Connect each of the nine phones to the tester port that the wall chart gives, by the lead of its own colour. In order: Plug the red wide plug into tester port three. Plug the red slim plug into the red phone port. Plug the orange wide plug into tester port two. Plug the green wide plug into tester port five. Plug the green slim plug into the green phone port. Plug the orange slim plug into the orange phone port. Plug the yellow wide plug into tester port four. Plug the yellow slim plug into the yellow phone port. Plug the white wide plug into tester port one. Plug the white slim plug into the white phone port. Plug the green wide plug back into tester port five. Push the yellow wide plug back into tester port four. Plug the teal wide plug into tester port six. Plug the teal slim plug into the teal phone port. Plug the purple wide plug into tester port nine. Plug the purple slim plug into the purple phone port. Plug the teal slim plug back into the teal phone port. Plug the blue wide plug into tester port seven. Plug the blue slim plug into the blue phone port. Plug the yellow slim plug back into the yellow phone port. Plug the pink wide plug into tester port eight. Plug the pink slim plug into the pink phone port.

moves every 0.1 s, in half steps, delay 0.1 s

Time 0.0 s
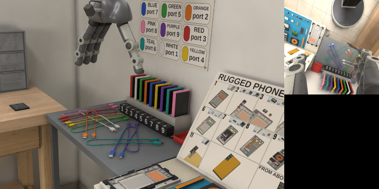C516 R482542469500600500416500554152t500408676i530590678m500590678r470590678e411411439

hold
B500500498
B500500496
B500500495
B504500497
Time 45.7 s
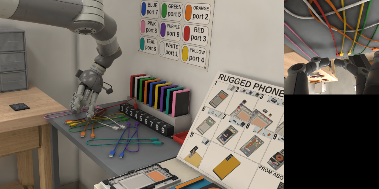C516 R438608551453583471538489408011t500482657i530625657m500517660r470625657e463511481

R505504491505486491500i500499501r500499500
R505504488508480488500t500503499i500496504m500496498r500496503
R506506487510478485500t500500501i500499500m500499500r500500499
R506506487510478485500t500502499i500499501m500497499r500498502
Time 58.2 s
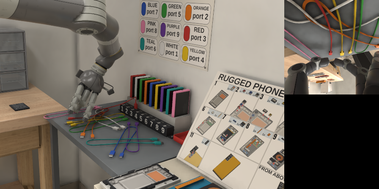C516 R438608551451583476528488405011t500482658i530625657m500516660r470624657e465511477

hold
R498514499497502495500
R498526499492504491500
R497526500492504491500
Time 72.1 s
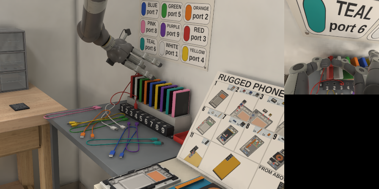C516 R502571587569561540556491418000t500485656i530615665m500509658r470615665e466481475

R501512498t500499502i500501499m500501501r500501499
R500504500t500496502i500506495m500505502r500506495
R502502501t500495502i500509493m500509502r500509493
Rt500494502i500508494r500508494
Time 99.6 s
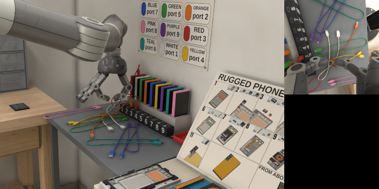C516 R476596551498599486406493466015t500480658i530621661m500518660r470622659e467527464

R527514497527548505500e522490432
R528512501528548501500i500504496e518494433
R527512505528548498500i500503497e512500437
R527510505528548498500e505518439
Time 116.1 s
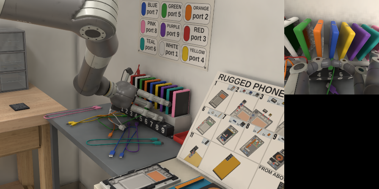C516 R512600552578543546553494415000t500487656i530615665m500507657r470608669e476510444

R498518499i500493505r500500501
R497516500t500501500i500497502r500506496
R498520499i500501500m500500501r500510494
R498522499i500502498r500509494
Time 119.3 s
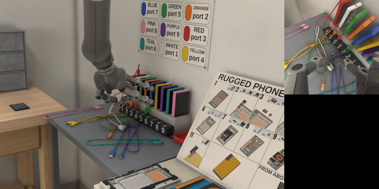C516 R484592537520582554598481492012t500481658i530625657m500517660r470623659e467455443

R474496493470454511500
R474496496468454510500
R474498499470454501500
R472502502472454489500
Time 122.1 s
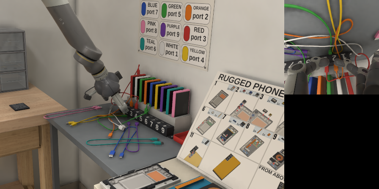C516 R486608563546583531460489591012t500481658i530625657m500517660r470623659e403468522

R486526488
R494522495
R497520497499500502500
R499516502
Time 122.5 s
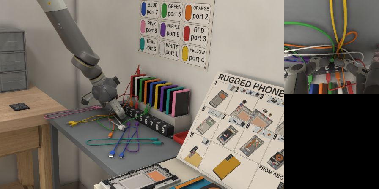C516 R484614560545585528460491591012t500481658i530625657m500517660r470623659e402472523

R502508507
R505502510i500502498
R511500509i500500499
R513498506
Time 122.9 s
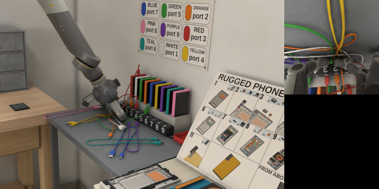C516 R484616562544585528460491591012t500481658i530625657m500517660r470623659e403473523

R509498502i500501499m500499501
Ri500503497
hold
Ri500504496
Rt500504500i500503497m500495500r500502498
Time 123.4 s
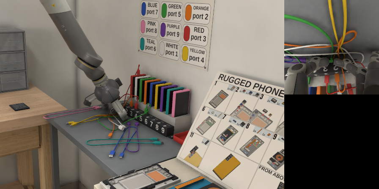C516 R486615562544585528460491591011t500481658i530621660m500516660r470623659e405473523

Rt500505500m500494500
Rt500505500
R500502500t500504500m500494500
Rt500502498m500495497r500502498
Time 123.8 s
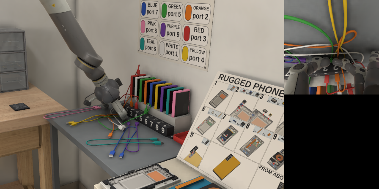C516 R486615562544585528460491591004t500484659i530621661m500512662r470622659e405473523

Rt500507496i500500499m500488493r500499501
Rt500511493i500497503m500481488r500495504
Rt500512492i500494505m500480487r500492506
Ri500492506r500491507
Ri500491507r500492506
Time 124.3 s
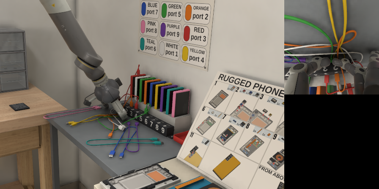C516 R486615562544585528460491591004t500484659i530619662m500512661r470617663e405473523

R500502500498500499500i500491507r500492505
hold
R503500497i500491506r500495503
R503492497r500493504
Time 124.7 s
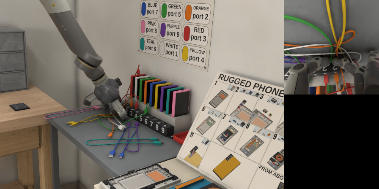C516 R485615563544585529459490591004t500484659i530616664m500512661r470607670e405473523

R503480497
R501474498i500492505r500494503
R500474500i500492505r500496502
R500484500
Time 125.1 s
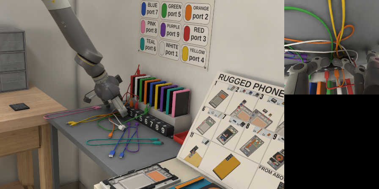C516 R486611562544585528459491591004t500484659i530608670m500512661r470601674e405470522

Ri500495503r500496502
hold
hold
R500498500
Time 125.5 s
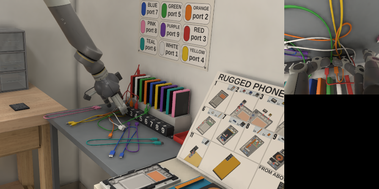C516 R486609562545585528459491591004t500484659i530601674m500512661r470597675e405468521

R492492493500502500500
R474478481500506503500
R459464470498510506500
R455458467498514509500
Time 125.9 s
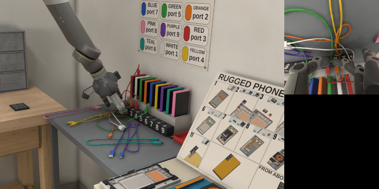C516 R483607560545585527461491592004t500484659i530601674m500512661r470597676e403465521

R462464470498520511500
R474474481498526517500
R482480487499532520500
R489480488500532518500
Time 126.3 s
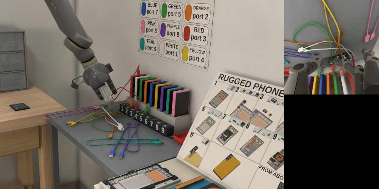C516 R475599554540589520476489597004t500484659i530601674m500512661r470596676e404452515

R486480488500532518500
R485480490500532521500
R488480490500532521500
R491480489500530521500
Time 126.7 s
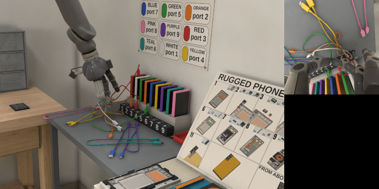C516 R471595552531594511502487599004t500484659i530601674m500512661r470596676e413446507

R491480489501530520500
R492480491500532518500
R494478492500532518500
R495478493503530518500
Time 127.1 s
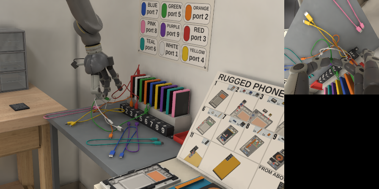C516 R469591549520598506528489595004t500484659i530601674m500511661r470596676e421442501

R497478495507530519500
R500476494510532516500
R501476496512532513500
R500476497514530515500
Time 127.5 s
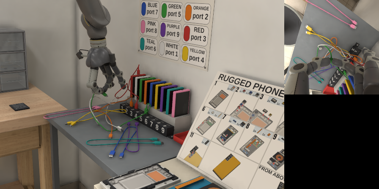C516 R468586548508599507551490585004t500484659i530601674m500511661r470596676e427439494

R503474497514530515500
R505474497515532513500
R506474500515532513500
R507474501512530513500
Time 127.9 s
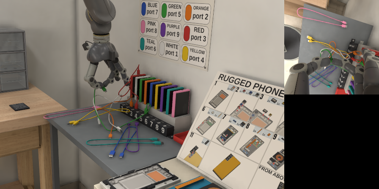C516 R468580548501599517571488569004t500484659i530601674m500511661r470596676e432435486

R509476502512530513500
R510476503515530513500
R511478502515530513500
R511478502514532512500
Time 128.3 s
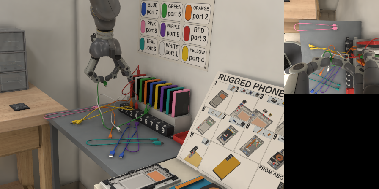C516 R469575549497596527587489549004t500484659i530601674m500511661r470596676e435432478

R510480506516532509500
R510482506517530504500
R513484506518530500500
R513484509520530499500
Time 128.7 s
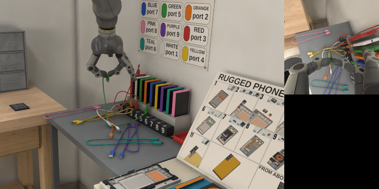C516 R472570550499592539596491525004t500484659i530601674m500511661r470596676e438430471

R513486509518530497500
R516486509518530497500
R516486512521530497500
R518488513521532497500
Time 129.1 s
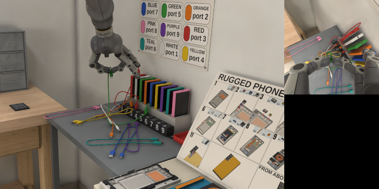C516 R476567552511586550599487500004t500484659i530601674m500511661r470596676e442429463

R518490513520532499500
R517490514520530499500
R517490514520530496500e537532469
R518492513520530496500e533532481
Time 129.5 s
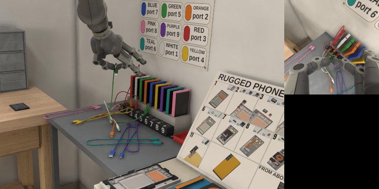C516 R480564555526578558596488474004t500484659i530601674m500511661r470596676e451434453

R517492514520530499500e533536486
R518492516520530499500
R523492520518530494500
R533492526516532490500
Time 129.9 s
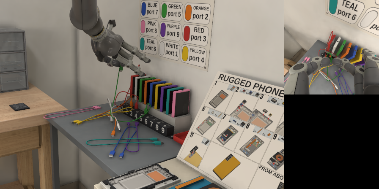C516 R484562558541569560587491451004t500484659i530601674m500511661r470596676e457441450

R541492535515532489500
R547494540513530488500
R548496539513530488500e509546550
R544498538513528488500e508548549
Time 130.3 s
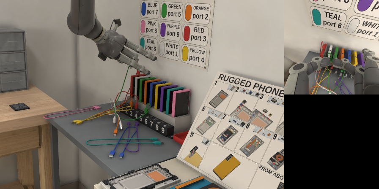C516 R494560565559558556572492431004t500484659i530601674m500511661r470596676e460449458

R538502533509522489500e503540545
R535508527504512493500e504532532
R530512523
R530514520
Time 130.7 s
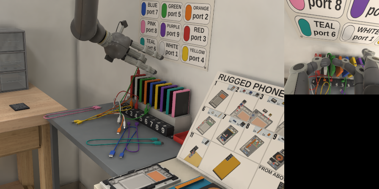C516 R503560573572550549559493420004t500484659i530601674m500511661r470596676e462458467

R521512515
R509506508500500500500
hold
hold
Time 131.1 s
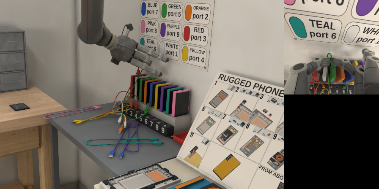C516 R508563576572550548559493420004t500484659i530601674m500511661r470596676e462461470

R500500500
hold
hold
R501506493496502499500
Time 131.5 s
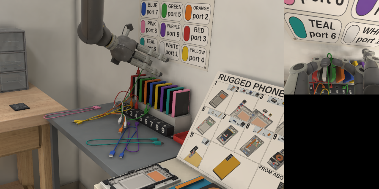C516 R508563576572550548559493420004t500484659i530601674m500511661r470596676e462461470

R502514486490504499500
R505518485490506499500
R503518487490506499500
R501520493492504501500
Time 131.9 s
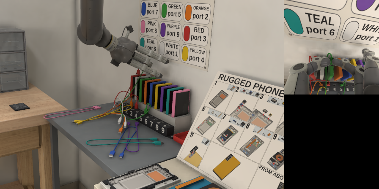C516 R509565573574552544557488419004t500484659i530601674m500511661r470596676e462461471

R500518497494502500500
R501512498
R501504498498502499500
R500500500
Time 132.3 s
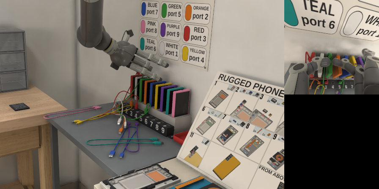C516 R509569572574554540555485418004t500484659i530601674m500511661r470596676e461463474

hold
hold
hold
R500502500
R500504500
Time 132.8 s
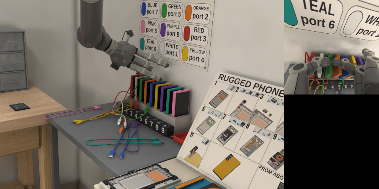C516 R509569572575554539555484418004t500484659i530601674m500511661r470596676e461463474

R502506501
R502506501
R500506503
R500506503
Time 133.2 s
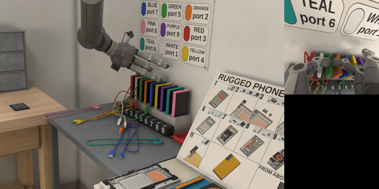C516 R509570572575554539555484418004t500484659i530601674m500511661r470596676e461464475

hold
hold
R501504498t500514491m500477485r500499500
Rt500516489m500474482
R501506498t500517489r500499500
